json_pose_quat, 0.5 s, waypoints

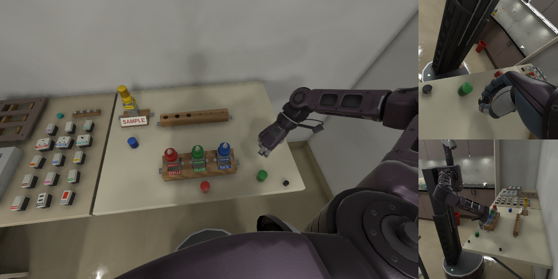R 336 -311 106, 0 0 -100, -32 95 0, 12, tips 13 26 104, 20 51 105, 6 51 105, -8 34 51, -17 33 46. Base. Head -19 58. Camera 116 -26 658, 51 -17 -84, -32 -95 0
{"arm": {"position": [0.336, -0.311, 0.106], "rotation": [0.001, -0.164, 0.987, -0.001], "gripper": 0.012, "thumb": [0.013, 0.026, 0.104], "index": [0.020, 0.051, 0.105], "middle": [0.006, 0.051, 0.105], "ring": [-0.008, 0.034, 0.051], "little": [-0.017, 0.033, 0.046]}, "base": [0.000, 0.000, 0.000], "head": [-0.325, 1.004]}

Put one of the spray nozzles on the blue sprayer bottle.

{"arm": {"position": [0.372, -0.208, 0.182], "rotation": [-0.003, -0.107, 0.994, -0.001], "gripper": 0.000, "thumb": [0.013, 0.033, 0.103], "index": [0.020, 0.048, 0.105], "middle": [0.005, 0.046, 0.104], "ring": [-0.008, 0.035, 0.049], "little": [-0.018, 0.034, 0.045]}, "head": [-0.323, 1.005]}
